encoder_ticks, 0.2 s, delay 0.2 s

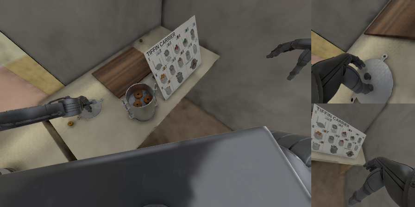R joints -65 63 93 126 90 -81 9, 323 -466 336, 0 0 -100, 100 0 0, 81, tips 13 -11 103, 18 89 104, 3 90 105, -11 90 102, -24 88 86. L joints 80 64 -122 114 21 -58 108, 459 316 27, 0 0 -100, -92 -40 0, 51, tips 13 -9 104, 20 -72 105, 5 -74 105, -8 -34 56, -18 -33 50. Torso joints 765. Base. Camera 114 -12 615, 45 -8 -89, -17 -98 0
1311,2762,3105,3487,3071,1129,2154,81,13,-11,103,18,89,104,3,90,105,-11,90,102,-24,88,86,2954,2772,655,3340,2285,1383,3280,51,13,-9,104,20,-72,105,5,-74,105,-8,-34,56,-18,-33,50,765,0,0,2048

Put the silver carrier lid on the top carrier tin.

1311,2762,3105,3487,3071,1129,2154,81,13,-11,103,18,89,104,3,90,105,-11,90,102,-24,88,86,2936,2762,656,3327,2270,1388,3293,30,13,-19,104,20,-59,105,5,-61,105,-8,-34,56,-18,-33,50,765,0,0,2048
